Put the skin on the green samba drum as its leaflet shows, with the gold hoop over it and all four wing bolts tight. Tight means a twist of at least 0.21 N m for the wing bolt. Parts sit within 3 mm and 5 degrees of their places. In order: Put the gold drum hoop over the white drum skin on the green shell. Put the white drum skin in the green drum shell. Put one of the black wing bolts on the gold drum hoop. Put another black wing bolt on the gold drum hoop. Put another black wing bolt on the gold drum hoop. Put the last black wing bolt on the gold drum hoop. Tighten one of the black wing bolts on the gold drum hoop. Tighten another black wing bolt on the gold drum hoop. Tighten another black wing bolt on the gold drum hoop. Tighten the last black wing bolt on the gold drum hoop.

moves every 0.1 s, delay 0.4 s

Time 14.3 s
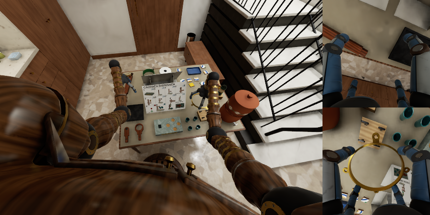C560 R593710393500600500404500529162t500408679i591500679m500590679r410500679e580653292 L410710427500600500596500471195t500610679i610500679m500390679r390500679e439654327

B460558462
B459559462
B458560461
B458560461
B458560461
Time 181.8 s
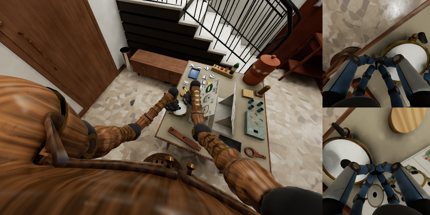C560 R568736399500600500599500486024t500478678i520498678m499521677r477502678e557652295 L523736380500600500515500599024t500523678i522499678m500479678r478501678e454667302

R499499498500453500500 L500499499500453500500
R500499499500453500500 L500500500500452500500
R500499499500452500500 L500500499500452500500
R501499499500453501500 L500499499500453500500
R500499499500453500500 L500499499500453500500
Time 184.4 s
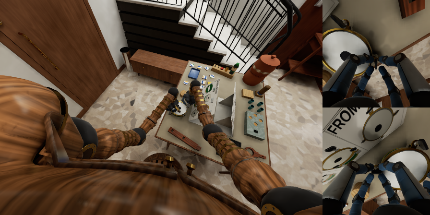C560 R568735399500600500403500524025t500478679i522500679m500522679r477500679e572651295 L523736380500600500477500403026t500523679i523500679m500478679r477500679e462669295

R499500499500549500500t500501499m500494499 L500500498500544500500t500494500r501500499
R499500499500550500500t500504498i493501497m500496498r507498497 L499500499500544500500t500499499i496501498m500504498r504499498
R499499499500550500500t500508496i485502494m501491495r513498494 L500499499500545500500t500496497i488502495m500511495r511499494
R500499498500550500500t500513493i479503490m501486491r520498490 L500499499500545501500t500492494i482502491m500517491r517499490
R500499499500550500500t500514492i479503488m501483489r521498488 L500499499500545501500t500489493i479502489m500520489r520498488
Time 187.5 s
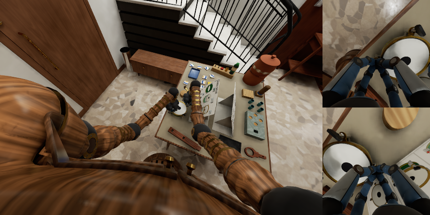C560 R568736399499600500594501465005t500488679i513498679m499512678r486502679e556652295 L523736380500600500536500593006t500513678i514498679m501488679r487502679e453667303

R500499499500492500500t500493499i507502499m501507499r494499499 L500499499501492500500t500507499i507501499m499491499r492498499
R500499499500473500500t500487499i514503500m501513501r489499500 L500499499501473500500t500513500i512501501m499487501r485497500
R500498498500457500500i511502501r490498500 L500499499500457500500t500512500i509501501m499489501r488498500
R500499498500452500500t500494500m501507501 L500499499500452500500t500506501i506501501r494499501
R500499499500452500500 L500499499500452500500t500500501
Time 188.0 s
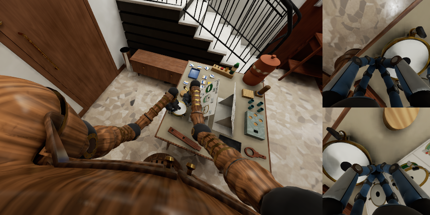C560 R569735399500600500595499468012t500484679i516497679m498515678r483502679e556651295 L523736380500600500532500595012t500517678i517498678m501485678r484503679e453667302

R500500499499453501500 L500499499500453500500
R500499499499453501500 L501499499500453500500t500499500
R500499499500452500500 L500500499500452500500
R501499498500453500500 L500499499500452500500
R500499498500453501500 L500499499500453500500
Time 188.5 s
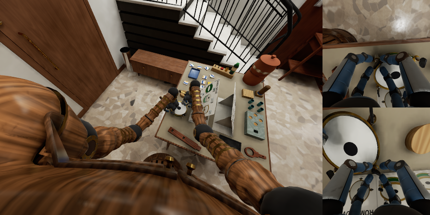C560 R568735399501600500592499540036t500472678i528500679m500527679r472500679e560652295 L523735380500600500460500592036t500529679i528500679m500473679r472500679e455668300

R500499499500453501500 L500499499500453500500
R500499499500453500500 L500499499500453500500
R500499499500452500500 L500499499500453500500
R500499499500452500500 L500499499500452500500
R499499499500453500500 L499500499500452500500
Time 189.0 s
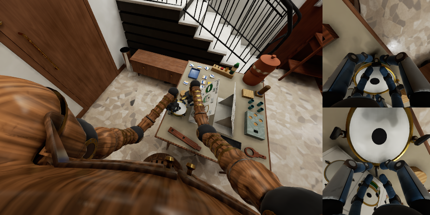C560 R568735399500600500524500597037t500472678i528500679m500527679r472500679e564652294 L523735380500600500403500524036t500528679i528500679m500473679r472500679e458668298

R500499499500453500500 L499500499500453500500
R500499499499453500500 L500499499500453500500
R500498499499453500500 L500499499501453500500
R500498499500467500500 L500499499501467500500
R500498499501487501500 L499499499500487500500
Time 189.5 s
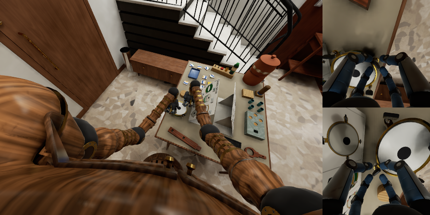C560 R568735399501600500437500578037t500472678i528500679m500527679r472500679e569652294 L523735380500600500422500437036t500528679i528500679m500473679r472500679e460669297

L499499499
R500499499500500500500
hold
Ri499500500m500499500r501500500 Lt500499500i499500500m500502500r501500500
R500499499500501500500t500504500i495500500m500495500r505500500 L500499499500501499500t500495500i495500500m500505500r505500500
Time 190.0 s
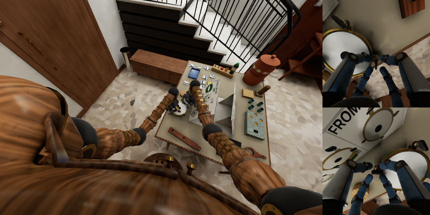C560 R568735399500600500403500522037t500472678i528500679m500527679r472500679e572651294 L523735380499600500478500403036t500528679i528500679m500473679r472500679e462669295

R500499499500503500500 L500499499500503499500t500495500m500505500
R500499499500503500500t500504501i494500500m500495500r505500500 L500499499500504500500t500495500i494500500m500506500r506500500
R499499499500503500500t500504501i494500500m500495500r505500500 L500499499500504500500t500495500i494500500m500506500r506500500
Rt500505500i494500500m500495500r505500500 Lt500495500i494500500m500506500r506500500
R500499499500502500500t500506500i494500500m500495500r506500500 L500499499500502500500t500495500i494500500m500506500r506500500
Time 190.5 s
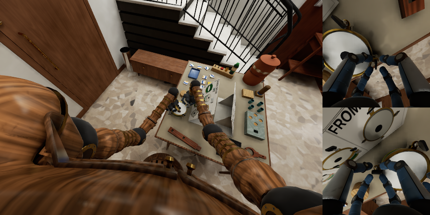C560 R568735399500600500403500523034t500473678i527500679m500526679r473500679e572651295 L523735380500600500477500403032t500526679i527500679m500474679r473500679e462669295

R500499499500516500500t500506500i494500500m500494500r506500500 L500499499501516500500t500494499i494500499m500506499r506500499
R500499499500535500500t500506500i494500500m500494500r506500500 L500500499501535500500t500495500i493500499m500507499r506500499
R499500499500545500500t500506499i498501498m500494499r501499499 L500500499500545500500t500495500i498501499m500507499r501499499
R499500499501547499500t500506499i499501498m500493499 L499500499500547500500t500498499i494501497m500505497r506498497
R499500499501547499500t500505497i489501495m500493496r510499495 L499500499500547500500t500494495i487502493m500511493r513498493
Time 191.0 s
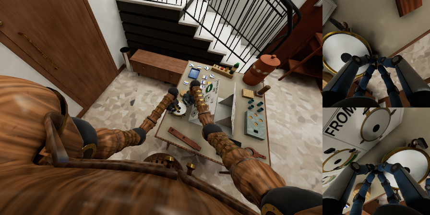C560 R568735399500600500404500528019t500480679i518500680m500519679r481500679e572651295 L523735380500600500471500404016t500518679i518500680m500483680r482500679e462669295

R500499499500547500500t500508494i482502491m501488492r517499491 L500500499500547501500t500490493i481502489m500516489r520498489
R500499499500547500500t500511492i477503488m501483488r522498488 L500499499500547501500t500489493i481503489m499517489r519498489
R500498499500547500500i481504489r519497489 L500498499500547500500i483503490r517497490
R500498499501548500500m501484490r517497490 L500498499501547500500t500490494r516496490
R500498499500548499500t500511494i483506490r517496490 L500498499501547500500i484504490
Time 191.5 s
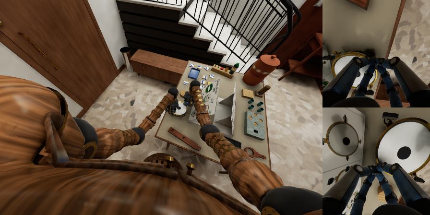C560 R568736399501600500453500588007t500487680i517498680m499513680r483501679e568652295 L523735380501600500411501454007t500514679i516498679m500487679r484502679e460669296

R500498498500547500500 L499498499500547500500r516495490
R500498499501548500500 L500498499500548500500
R500498499500549499500 L500498499500549500500
R499498499500549499500i483507490m502484490r517495490 L500498499500549500500
R500498499501550500500 L500498499501549500500i484505490m498516490r516494491e493497510
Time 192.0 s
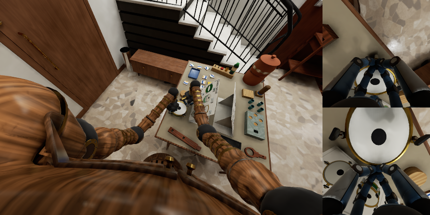C560 R568736399500600499541500591005t500487678i513497679m499512678r486502678e563652295 L523736380500600500409500542005t500513678i514498679m501488678r487503678e458668298

R500498499501550500500 L499499499501549500500
R500498499500549500500 L499499499500550500500
R500498499500540499500i483508490r517494490 L500498498500540500500i484506490
R500498499500520499500 L500498499500520500500
hold
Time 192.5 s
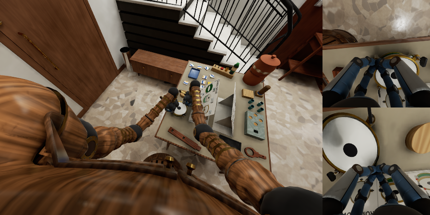C560 R568736398500600500598500520005t500487678i513497679m499512678r486502678e559652295 L523736380500600500480500598005t500513678i514498678m501488678r487503678e455668300

Ri483508490m502483489r517493490
Li484507490r516493490
hold
Ri484509490m503483489r517492490
R500497499
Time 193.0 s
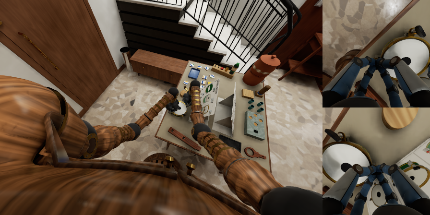C560 R568736398500600499594500465005t500487678i513497679m499512678r486502678e556651295 L523736380500600500535500594005t500513678i514498678m501488678r487503678e453667302

L499497498m497515491r515492491
hold
Ri484510490 L500498499
Li484508490
Ri484507491m503484490r516494491 Li485505491r515495491
Rt500505497i493504496m502492495r508496496 Lt500495497i493504496m498507496r507496496
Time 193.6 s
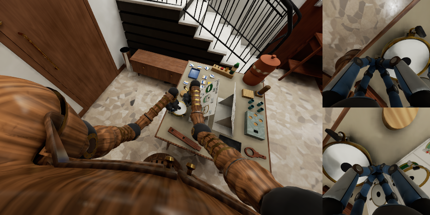C560 R568736399500600499594499465005t500487678i513497679m499512678r486502678e556651295 L523736380500600500535500594006t500513678i514499678m501488678r487503678e453667302

R500498499501499500500t500499500i500499500m501500500r500499500 L499498499500499500500t500501500i501500500m500499500r500499500
Ri501500500m500501500r499500500 L499498499500498500500r499500500
R500498498501499500500t500499500i502501500m500501500r499500500 Lt500501500i501500500m500499500r498500500
R500498498500498500500t500499499i502501499m500502499r499500499 L500499498501499500500t500502499i502501499m499498499r498499499
Rt500497499i503501499m501503499r497500499 L500499498501498500500t500503499i503501499m499497499r497499499
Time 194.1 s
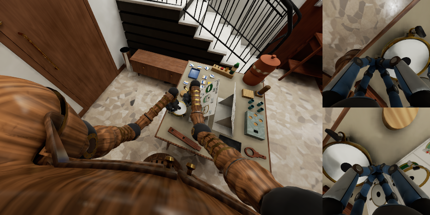C560 R568736399500600500594500466007t500487678i513497679m499513678r486502679e556651295 L523736380500600500535500594007t500514678i515498679m501487678r486503678e453667302

R501499498500486500500t500490500i510502500m501511500r490499500 L500499499500485500500t500510500i509501500m499489500r490498500
R501499498500466500500t500487500i512502500m501513500r488498500 L500499499500466500500t500512501i510501501m499488501r487497501
R500500499500454500500t500492501m501510501r492498501 L501499499500455500500t500508501i508501501r491498501
R499500499500452500500i505501501 L501499499500452500500
R501499498500452500500 L500499499500452500500m500498500
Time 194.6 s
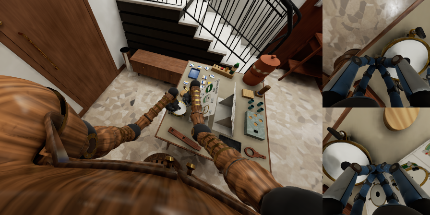C560 R568735399500600500596500471014t500482678i517497678m499516678r482502678e556652295 L523735380500600501529499596014t500518678i518499678m501484678r483503678e453668302

R500499498500452500500 L500500498500452500500
R500499499500453500500 L500500498500453500500
R500499499500453500500 L500499499500453500500
R500499499500453501500 L500499500500453499500
R500499499500453500500 L500499499500453499500
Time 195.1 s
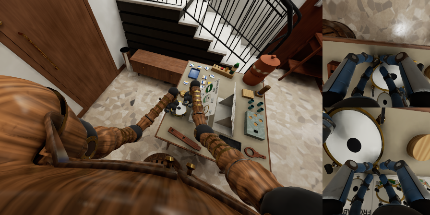C560 R569735399501600501584499554036t500472679i528500679m500527679r472500679e560652294 L523735380500600500446500584036t500528679i527500679m500473679r472500679e456668300

R500498499500452500500 L500499499500452500500
R500499499500452500500 L499499499500452500500
R500499499500453500500 L499499499500453500500
R500499499500453500500 L500499499500453500500
R500499499500453500500 L500499499500453500500
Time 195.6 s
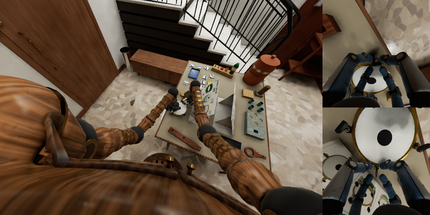C560 R568735399500600501508499600036t500472679i528500679m500527679r472500679e565652294 L523735380501600500400501508036t500528679i527500679m500473679r472500679e458669298

R500499499500453500500 L500500499500453500500
R500499499500453500500 L500500499500453500500
R500499499500457500500 L500499499500457500500
R500498499500475500500 L499499499500475499500
hold
